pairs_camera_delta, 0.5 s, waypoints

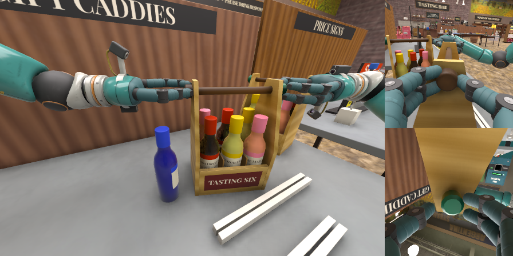R 207 -92 291, -99 4 -10, 10 56 -82, 36, tips 0 -27 145, 12 26 147, -12 26 147. L -16 -77 268, 99 -3 11, 11 43 -89, 17, tips 0 17 144, 12 -17 145, -12 -17 146. Base. Head -11 26. Camera 292, 0 -90 -43

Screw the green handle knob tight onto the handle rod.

R: position x=-4 y=+5 z=+0 rotation rx=-0.2 ry=+0.0 rz=+0.0 grip=-27 thumb thumb_x=+0 thumb_y=+9 thumb_z=+0 index index_x=+0 index_y=-8 index_z=+0 middle middle_x=+0 middle_y=-9 middle_z=+0 | L: position x=+0 y=+0 z=+0 grip=-15 thumb thumb_x=+0 thumb_y=-27 thumb_z=-14 index index_x=+0 index_y=+21 index_z=-9 middle middle_x=+0 middle_y=+24 middle_z=-12 | base forward=+0 left=+0 turn_left=+0.0
